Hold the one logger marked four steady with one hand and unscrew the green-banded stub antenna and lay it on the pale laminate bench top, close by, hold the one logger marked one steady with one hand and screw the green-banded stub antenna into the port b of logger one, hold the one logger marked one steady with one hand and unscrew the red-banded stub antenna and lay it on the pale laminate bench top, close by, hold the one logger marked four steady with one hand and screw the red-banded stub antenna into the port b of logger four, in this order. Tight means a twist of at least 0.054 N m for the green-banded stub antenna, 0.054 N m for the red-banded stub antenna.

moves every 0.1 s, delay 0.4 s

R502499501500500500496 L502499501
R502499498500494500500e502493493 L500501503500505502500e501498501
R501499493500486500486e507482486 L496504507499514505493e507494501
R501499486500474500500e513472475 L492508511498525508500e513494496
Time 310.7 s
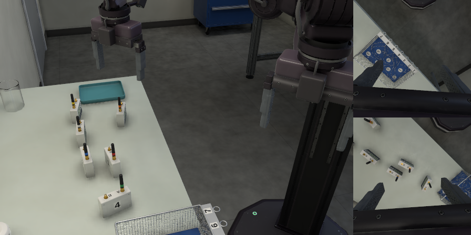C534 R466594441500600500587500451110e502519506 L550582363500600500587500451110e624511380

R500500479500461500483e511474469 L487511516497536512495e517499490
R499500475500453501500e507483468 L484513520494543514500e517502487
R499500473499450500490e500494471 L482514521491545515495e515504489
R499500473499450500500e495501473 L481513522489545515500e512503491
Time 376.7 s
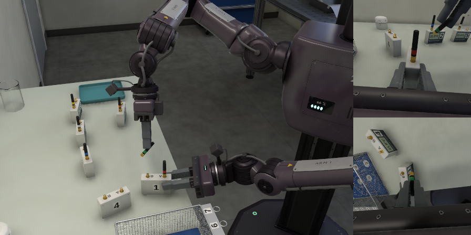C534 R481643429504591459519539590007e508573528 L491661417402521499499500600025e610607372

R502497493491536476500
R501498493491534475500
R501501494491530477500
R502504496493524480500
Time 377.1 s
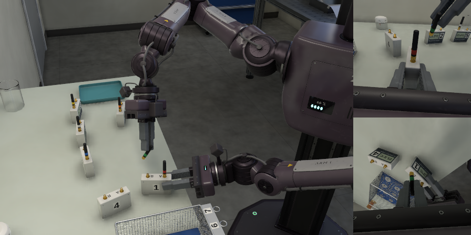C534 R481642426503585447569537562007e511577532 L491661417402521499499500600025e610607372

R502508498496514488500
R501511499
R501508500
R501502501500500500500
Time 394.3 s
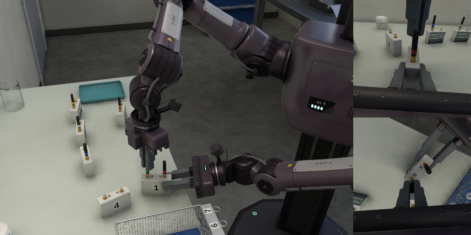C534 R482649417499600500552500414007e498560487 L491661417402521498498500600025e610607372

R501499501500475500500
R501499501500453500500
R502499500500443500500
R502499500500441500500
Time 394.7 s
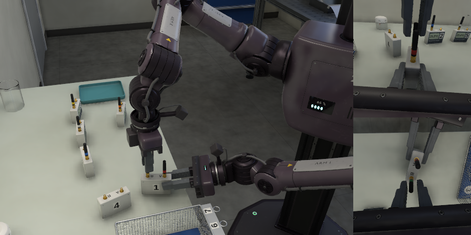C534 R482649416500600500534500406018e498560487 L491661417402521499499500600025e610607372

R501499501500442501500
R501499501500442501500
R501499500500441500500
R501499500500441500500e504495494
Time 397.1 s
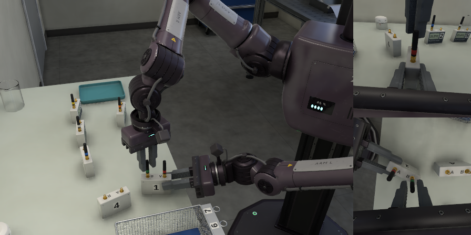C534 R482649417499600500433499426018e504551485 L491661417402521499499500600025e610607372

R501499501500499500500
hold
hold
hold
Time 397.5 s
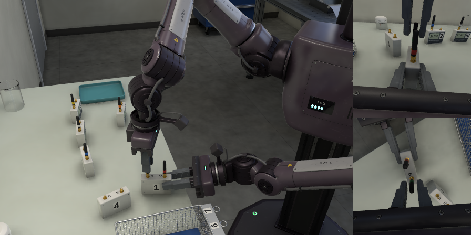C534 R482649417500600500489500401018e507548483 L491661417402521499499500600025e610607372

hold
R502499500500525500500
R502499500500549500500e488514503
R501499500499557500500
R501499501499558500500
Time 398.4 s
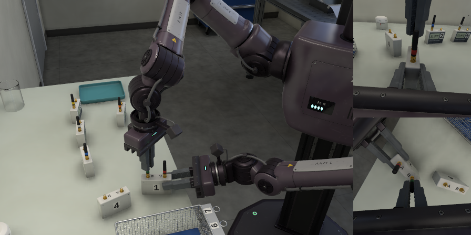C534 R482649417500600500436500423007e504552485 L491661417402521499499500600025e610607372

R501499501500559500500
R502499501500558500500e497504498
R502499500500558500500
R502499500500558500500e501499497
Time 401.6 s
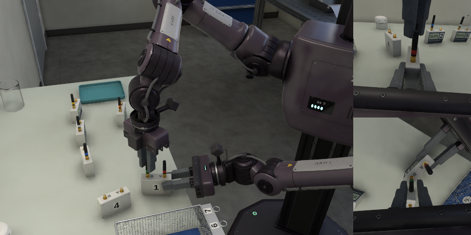C534 R482649417500600500588500453018e500558487 L491661417402521499499500600025e610607372

R501499501500442500500e503496496
R501498501500441501500e499500497
R501499501500441501500e499501497
R502499500500442500500e499502497
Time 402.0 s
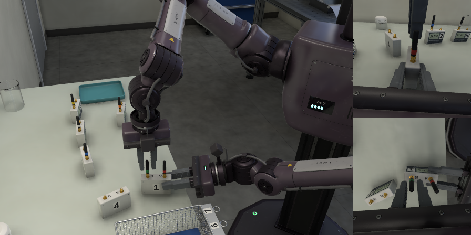C534 R482649416500600500596500529018e503554486 L491661417402521499499500600025e610607372

R502499500500442500500e499501497
R501499501500441501500e498502498
R501499501500441501500
R501499501500442500500e500501497
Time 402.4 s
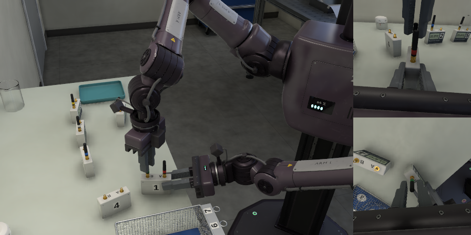C534 R482649417500600500527500596018e504552485 L491661417402521499499500600025e610607372

R501498500500441500500e499502497
R501500501500441500500e498502497
R502499500500442500500e498502497
R502499501500442500500e499501497
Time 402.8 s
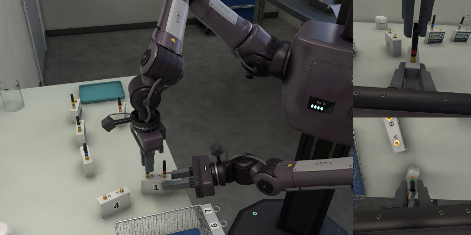C534 R482649417500600500441500581018e504552485 L491661417402521499499500600025e610607372

R501499501500442501500e500500497
R501499500500441501500e500500497
R501499500500441500500e498502497
R501499501500441500500e500500497
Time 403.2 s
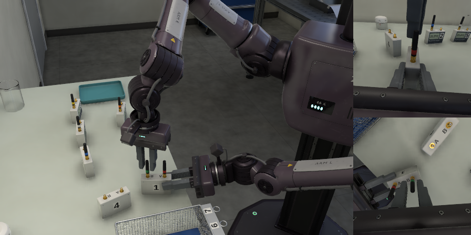C534 R482649416500600500400500505018e504553485 L491661417402521499499500600025e610607372

R501499501500442500500
R502498500500446500482
R502499500501466500500
hold
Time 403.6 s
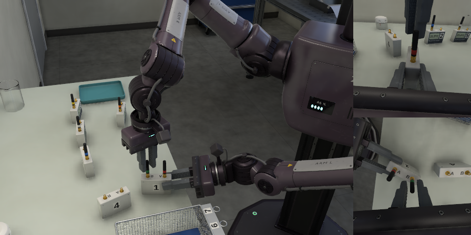C534 R482649416500600500434500424018e504552485 L491661417402521499499500600025e610607372

R501499501500499500500
hold
hold
hold
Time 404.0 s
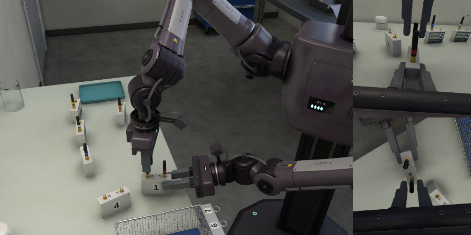C534 R482649416500600500492500400008e507549483 L491661417402521499499500600025e610607372

hold
R501499500500525501500e493508501
R501499500499550501500
R501499501499557500500
R501499501499558500500
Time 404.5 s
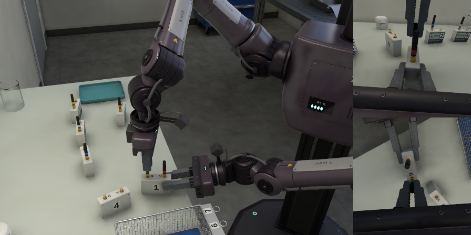C534 R482649417500600500492500400007e507549484 L491661417402521499499500600025e610607372

R501499500500559500500
R501499500500558500500
R502499500500558500500
R502499501500559500500
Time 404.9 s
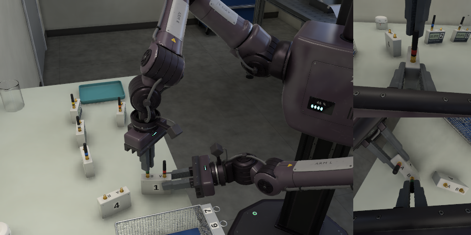C534 R482649417500600500437500422007e503553485 L491661417402521499499500600025e610607372

R502499501500559500500e496506500
R502499501500558500500
R502499500500558500500e500500498
R502499500500558500500
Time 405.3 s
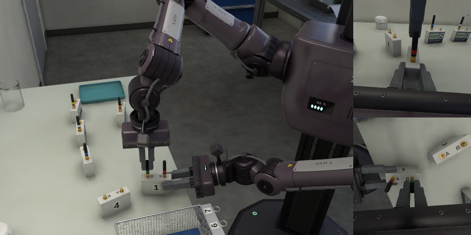C534 R482649416500600500401500512007e500558487 L491661417402521499499500600025e610607372

R502499500500558500500e500500498
R502499501500559500500e500498498
R502499501500559500500
R502499500500558500500e500499498
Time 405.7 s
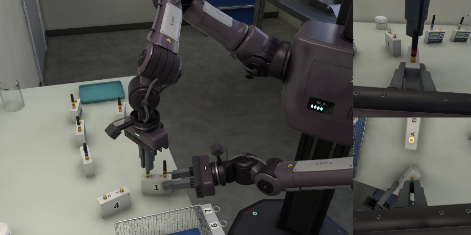C534 R482649417500600500438500579007e499559487 L492661417402521499499500600025e610607372

R502499500500558500500
R502499500500559500500e501499497
R502499500499559500500
R502499500499558500500e500500498
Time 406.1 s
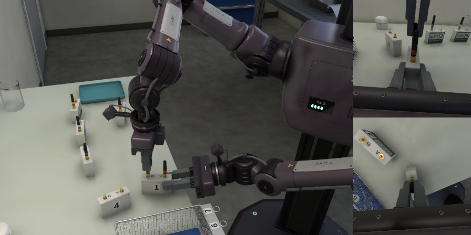C534 R482649417500600500523500597007e499560487 L492661417402521499499500600025e610607372

R502499500500558500500e501498497
R502499500500559500500e500500497
R502499500499559500500e500500498
R501499500499558500500
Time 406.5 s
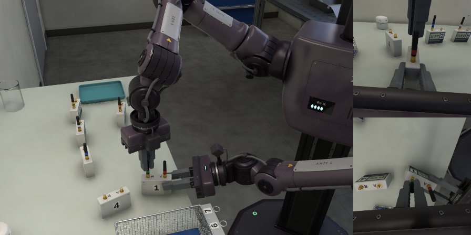C534 R482649417500600500595501532007e499559487 L492661416402521498498500600025e610607372

R501499500499558500500
R501499500499555500514
R501499500500534500511
R501499500500511500500
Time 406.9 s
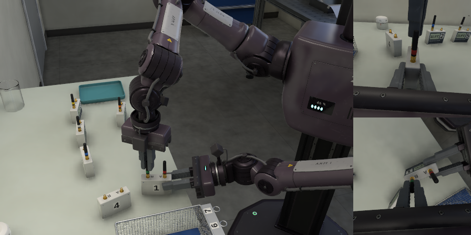C534 R482649417499600500584500446007e499560487 L491661417402521498498500600025e610607372

hold
hold
hold
R502499501500496500500
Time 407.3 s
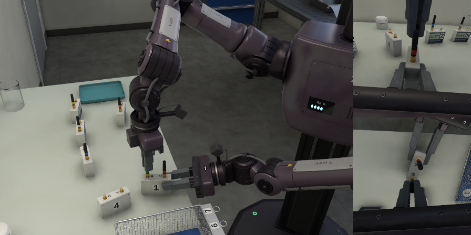C534 R482649417500600500536501407009e497562487 L491661417402521498498500600025e610607372

R502499501500475500500
R501499501500453500500
R501499500500444500500
R501499500500442500500
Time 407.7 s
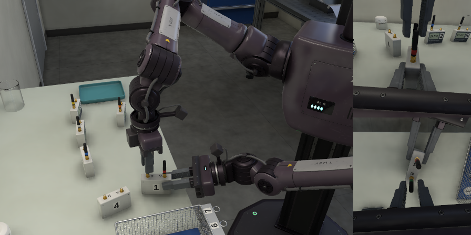C534 R482649416500600500537500407019e497562488 L491661417402521499499500600025e610607372

R502499501500441500500
R501499501500441501500
R501499501500442501500
R501498500500442500500
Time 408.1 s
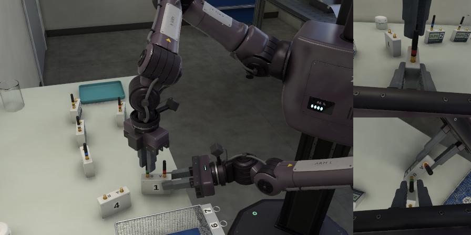C534 R482649416500600500582500443018e499559487 L491661417402521499499500600025e610607372

R501499500500441500500e505492494
R501499500500441500500e502497496
R502499501500442500500e499502498
R502499501500442501500e500501497
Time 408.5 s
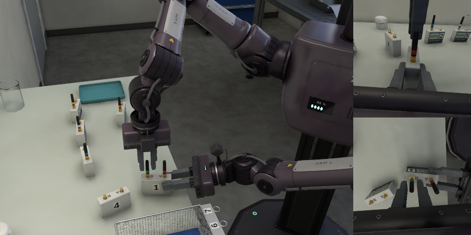C534 R482649417500600500596500528018e502555486 L491661417402521499499500600025e610607372

R501499501500441501500e499501498
R501498500500441500500
R501499500500442500500e499501497
R501499500500442500500e498503498
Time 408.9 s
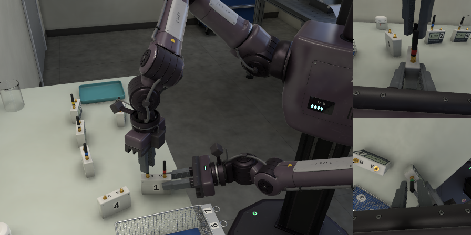C534 R482649417500600500527500596018e504553485 L491661417402521499499500600025e610607372

R501500501500441500500e498502498
R501499501500441501500e498502498
R502499501500441500500e499500498
R502499501500442500500e500500497
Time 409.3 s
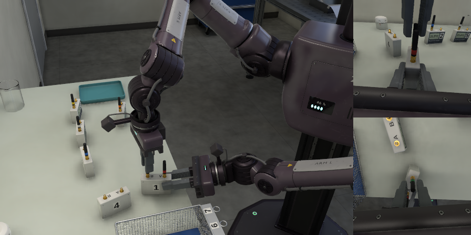C534 R482649416500600500451500587018e504552485 L491661417402521499499500600025e610607372

R501498500500442500500e501499497
R501499500500441500500e499502497
R501499500500441501500e500500497
R501499501500442501500e500499497
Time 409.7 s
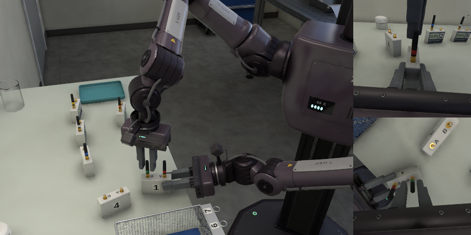C534 R482649417500600500400500504018e503552485 L491661417402521499499500600025e610607372

R501498501500442500500e501498496
R502499501501445500482
R502499500500466500500
R502499500500489500500
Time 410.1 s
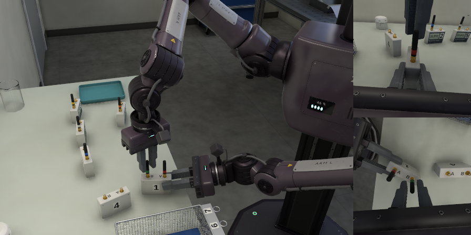C534 R482649417499600500434499424018e504552485 L491661417402521499499500600025e610607372

hold
R501499501500500500500
hold
hold
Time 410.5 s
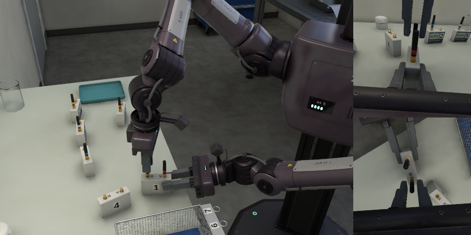C534 R482649416500600500492500400018e505550484 L491661417402521499499500600025e610607372

hold
R501499500500525500500
R501499500500550500500e490513502
R501499500500558500500
R501499501499558500500
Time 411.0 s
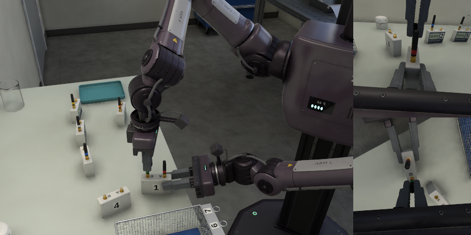C534 R482649417500600500492500400008e505550484 L491661417402521499499500600025e610607372

R501499501499559500500
R502499501500559500500
R502499500500558500500
R502499500500558500500e496505499
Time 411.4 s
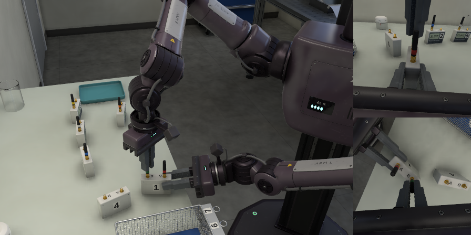C534 R482649417500600500422500438008e502555486 L491661417402521499499500600025e610607372

R502499501500559500500
R502499501499559500500e499501498
R502499501499558500500
R502499500500558500500e499501497
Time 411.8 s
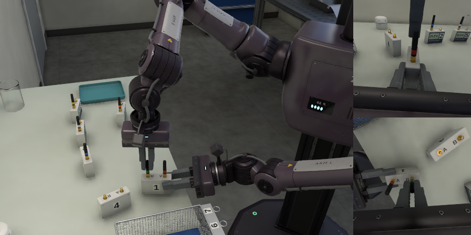C534 R482649417500600500403500523008e499558487 L492661417402521499499500600025e610607372

R502500500500558500500e501498496
R502500500500559500500
R502499500499559500500e501500498
R502500501499558500500
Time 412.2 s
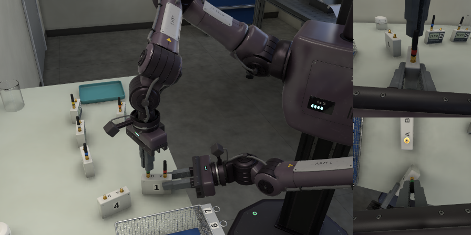C534 R482649417500600500447500585008e499559487 L492661417402521499499500600025e610607372

R502499500500558500500e500499498
R502500500500559500500
R502499500500559500500e500500498
R502499500499558500500e501498498
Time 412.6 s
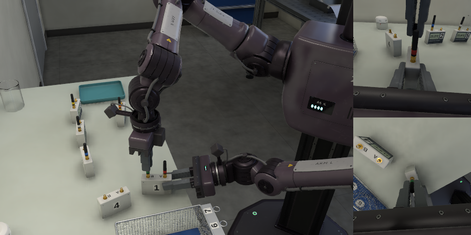C534 R482649417500600500534500594008e499559487 L492661417402521499499500600025e610607372

R502499500499558500500
R502499500500559500500e500500497
R502500500500559500500
R502499500499558500500e501498497
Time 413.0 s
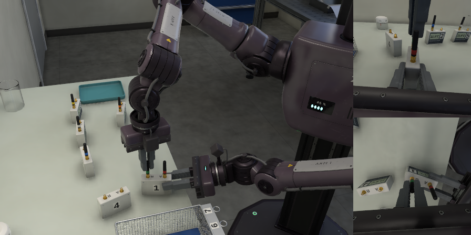C534 R482649417500600500595500532008e499559487 L491661417402521498498500600025e610607372

R501499500499559500500
R501499501500555500500
R502500501500534500500
R502500500499512500500
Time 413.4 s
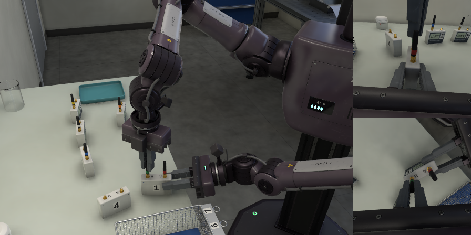C534 R482649416499600500584501447008e499560487 L491661417402521499499500600025e610607372

hold
hold
R502499500500500500514
R502499500500500500513
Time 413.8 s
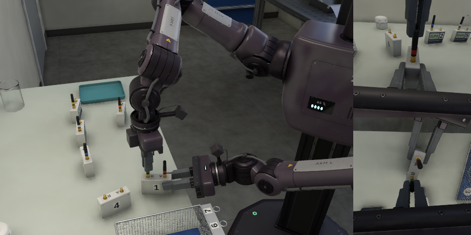C534 R482649417499600500536500407008e498561487 L492661417402521499499500600025e610607372

hold
hold
R501498501
R501490501
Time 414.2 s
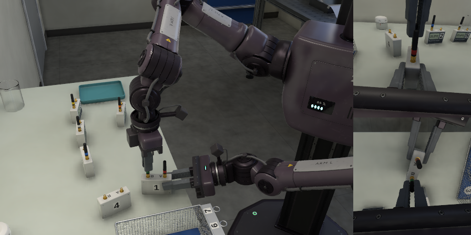C534 R482649416499600500535500406013e498561488 L492661417402521499499500600025e610607372

R502482501
R506478500500500500500e509486498
R512480501500501500500e512483498
R520488501e508489500
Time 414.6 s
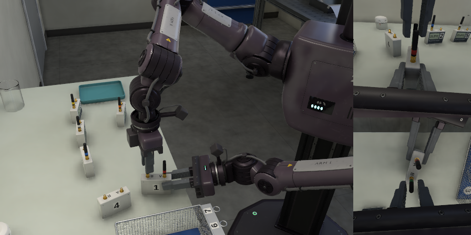C534 R482648417499600500535500406022e498560488 L491661417402521499499500600025e610607372

R525497501500501500500e500500501
R522508500e488518500
R515516500e476538499
R507520501500501499500e477541498
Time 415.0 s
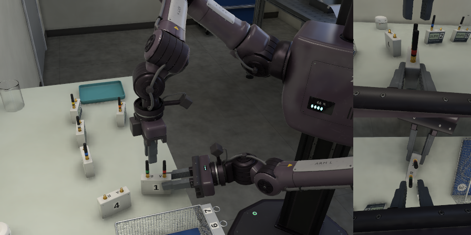C534 R485640417499600500535500406021e502556489 L491661417402521499499500600025e610607372

R502518502e486529498
R501510501e494514497
hold
hold
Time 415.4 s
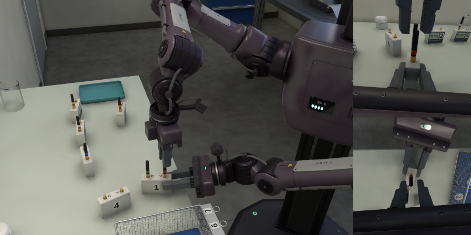C534 R493645416499600500534500406021e497563490 L491661417402521499499500600025e610607372

R501499501
hold
hold
R501499501500500500480
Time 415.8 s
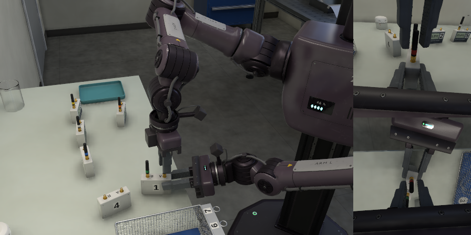C534 R493649417500600500533500406021e493571490 L491661417402521499499500600025e610607372

hold
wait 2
R501499500
hold
hold
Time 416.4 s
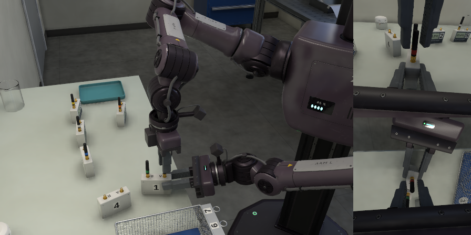C534 R493649417500600500533500406021e493571490 L491661417402521499499500600025e610607372

hold
R502499500500475501500e509479497
R502499500500450501500e519460495
R501499500500442500500e519465495
R501499501500441500500
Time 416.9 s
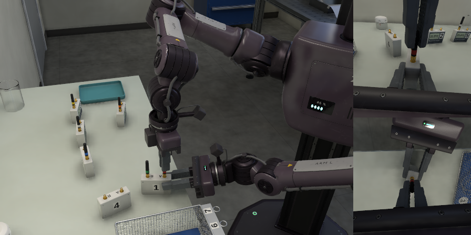C534 R493649417500600500533500406007e493571490 L491661417402521499499500600025e610607372

R501499501500441501500
R501499500500442500500
R501499500500442500500e503495496
R502499500499441500500
